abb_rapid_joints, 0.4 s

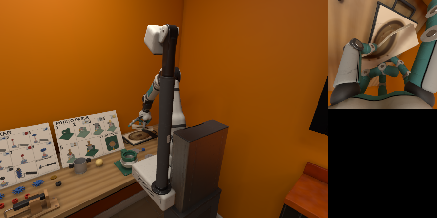R joints 14 16 114 6 36 11, 583 -112 138, 26 0 -97, 84 -49 23, 44, tips 0 -32 145, 112 -37 129, 18 24 148, -16 24 148, 20 7 93. Torso joints 671. Base. Camera -554 590 767, 74 -59 -34, -61 -79 5
MoveAbsJ [13.9,15.6,113.8,6.3,36.0,11.0], vmax, fine, tool0;
g_MoveTo 44.3;
Set_thumb [0.0,-32.1,145.2];
Set_index [111.6,-36.5,129.3];
Set_middle [17.7,24.1,148.5];
Set_ring [-15.9,23.6,148.1];
Set_little [19.8,6.5,93.3];
Set_torso [671.2];
Set_base [0.0,0.0,0.0];

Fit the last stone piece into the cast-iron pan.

MoveAbsJ [19.5,32.2,92.1,6.6,52.3,35.4], vmax, fine, tool0;
g_MoveTo 29.5;
Set_thumb [0.0,-24.1,142.5];
Set_index [111.8,-36.6,129.1];
Set_middle [13.7,15.7,145.3];
Set_ring [-13.9,19.1,146.4];
Set_little [19.7,6.5,93.3];
